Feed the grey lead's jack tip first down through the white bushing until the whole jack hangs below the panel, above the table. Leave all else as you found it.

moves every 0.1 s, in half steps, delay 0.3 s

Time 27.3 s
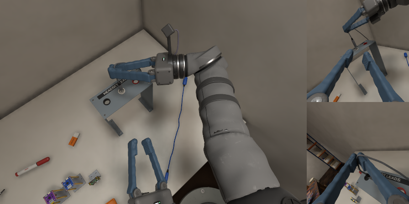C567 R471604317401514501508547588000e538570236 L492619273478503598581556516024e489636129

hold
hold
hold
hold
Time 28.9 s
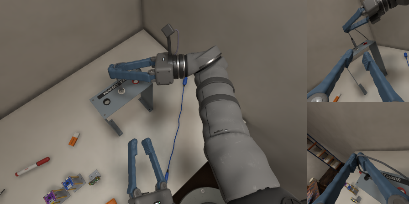C567 R471604317401514501508547588000e538570236 L492619273478503598581556516024e489636129

hold
hold
hold
hold
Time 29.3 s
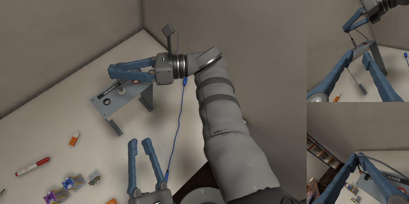C567 R471604317401514501508547588000e538570236 L492619273478503598581556516024e489636129

hold
hold
hold
hold
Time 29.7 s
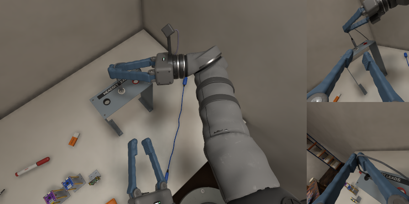C567 R471604317401514501508547588000e538570236 L492619273478503598581556516024e489636129

hold
hold
hold
hold
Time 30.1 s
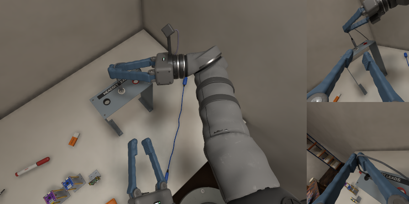C567 R471604317401514501508547588000e538570236 L492619273478503598581556516024e489636129

hold
hold
hold
hold
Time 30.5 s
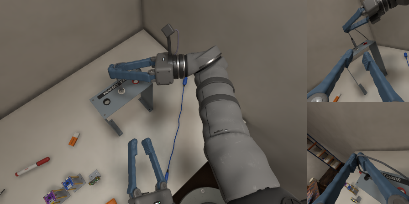C567 R471604317401514501508547588000e538570236 L492619273478503598581556516024e489636129

hold
hold
hold
hold
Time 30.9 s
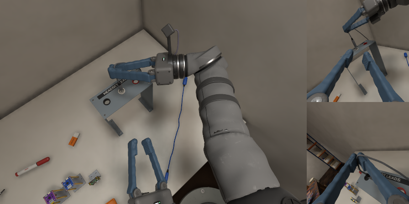C567 R471604317401514501508547588000e538570236 L492619273478503598581556516024e489636129

hold
hold
hold
hold
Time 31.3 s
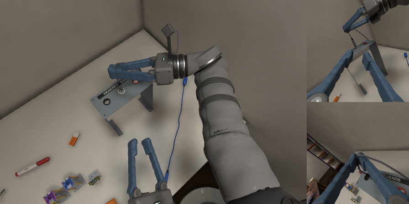C567 R471604317401514501508547588000e538570236 L492619273478503598581556516024e489636129

hold
hold
hold
hold
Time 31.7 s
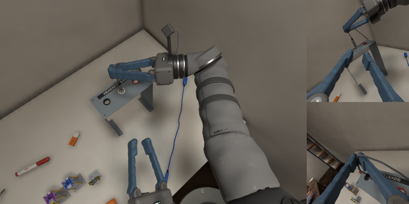C567 R471604317401514501508547588000e538570236 L492619273478503598581556516024e489636129

hold
hold
hold
hold
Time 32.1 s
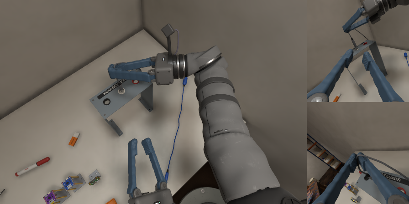C567 R471604317401514501508547588000e538570236 L492619273478503598581556516024e489636129

hold
hold
hold
hold
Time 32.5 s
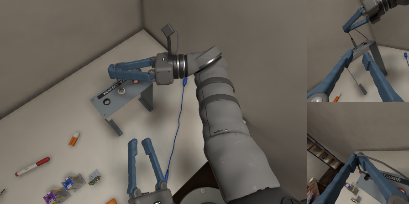C567 R471604317401514501508547588000e538570236 L492619273478503598581556516024e489636129

hold
hold
hold
hold
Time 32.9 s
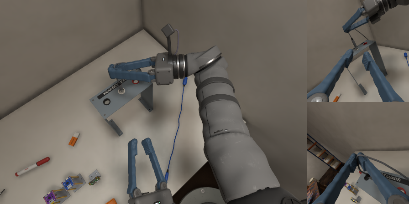C567 R471604317401514501508547588000e538570236 L492619273478503598581556516024e489636129

hold
hold
hold
hold
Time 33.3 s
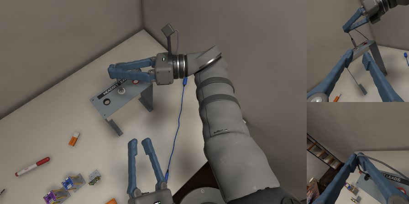C567 R471604317401514501508547588000e538570236 L492619273478503598581556516024e489636129

hold
hold
hold
hold
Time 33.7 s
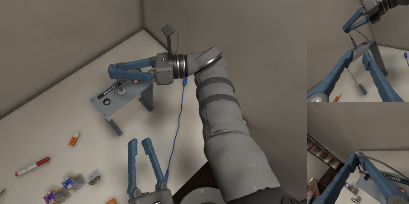C567 R471604317401514501508547588000e538570236 L492619273478503598581556516024e489636129

hold
hold
R500504500
R500508498
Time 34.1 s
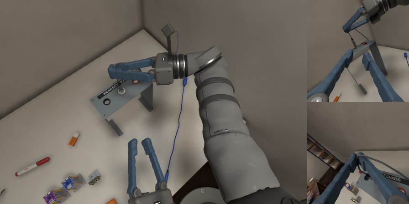C567 R471604317401514501508547588000e538570236 L492619273478503598581556516024e489636129

R500512498
R500512496
R500512496
R500512496
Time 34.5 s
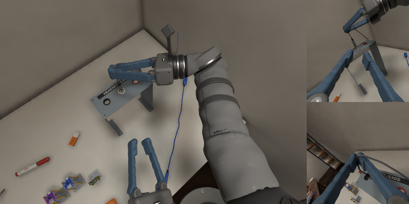C567 R471605317401514501508547588000e538570236 L492619273478503598581556516024e489636129

R500512498
R500514500
R500516502
R500516502
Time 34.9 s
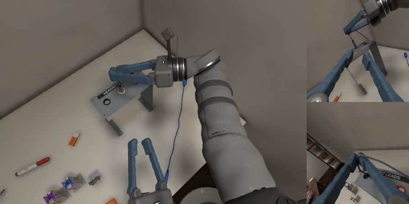C567 R471607316401514501508547588000e538571236 L492619273478503598581556516024e489636129

R498516502
R498514502
hold
hold
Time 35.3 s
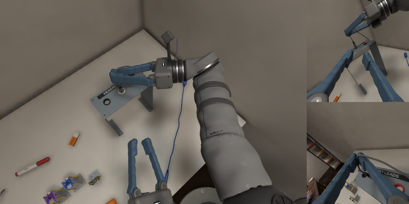C567 R471609316401514501508547588000e538572237 L492619273478503598581556516024e489636129

hold
hold
hold
hold
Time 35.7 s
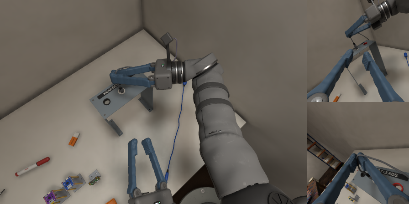C567 R471610316401514501508547588000e538574237 L492619273478503598581556516024e489636129

R500500500
hold
hold
hold
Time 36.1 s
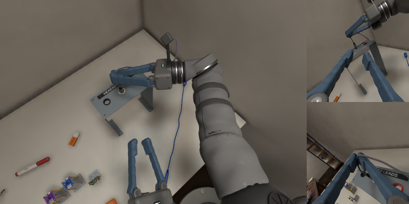C567 R471611317401514501508547588000e538574237 L492619273478503598581556516024e489636129

hold
hold
hold
hold
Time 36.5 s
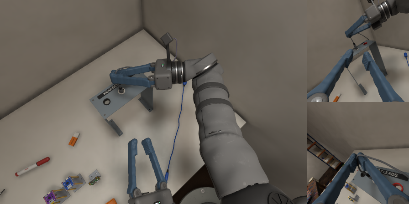C567 R471611316401514501508547588000e538574237 L492619273478503598581556516024e489636129

hold
hold
hold
hold
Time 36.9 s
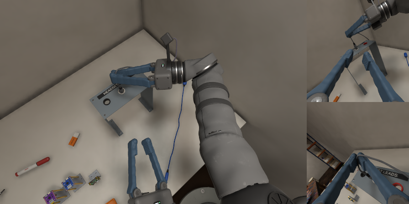C567 R471611317401514501508547588000e538574237 L492619273478503598581556516024e489636129

hold
hold
hold
hold
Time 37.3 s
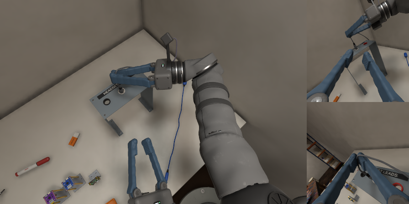C567 R471611317401514501508547588000e538574237 L492619273478503598581556516024e489636129

hold
hold
hold
hold
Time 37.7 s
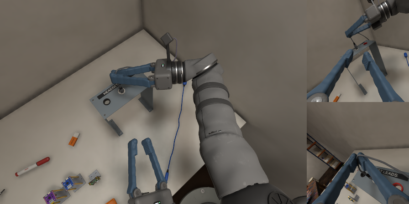C567 R471611317401514501508547588000e538574237 L492619273478503598581556516024e489636129

hold
hold
hold
hold
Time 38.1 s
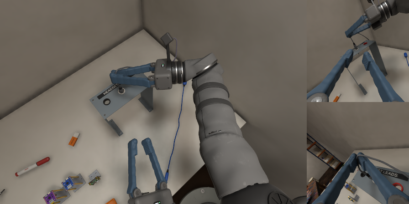C567 R471611317401514501508547588000e538574237 L492619273478503598581556516024e489636129

hold
hold
hold
hold
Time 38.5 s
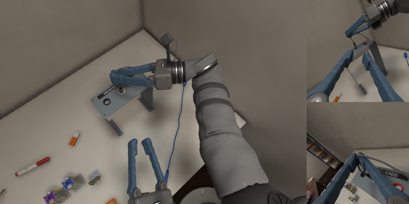C567 R471611317401514501508547588000e538574237 L492619273478503598581556516024e489636129

hold
hold
hold
hold
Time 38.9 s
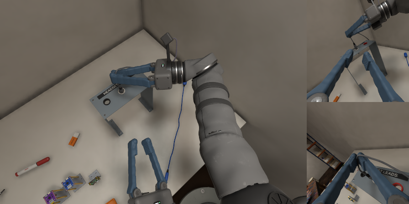C567 R471611317401514501508547588000e538574237 L492619273478503598581556516024e489636129

hold
hold
hold
hold
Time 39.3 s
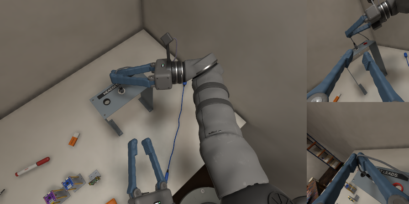C567 R471611317401514501508547588000e538574237 L492619273478503598581556516024e489636129

hold
hold
hold
hold
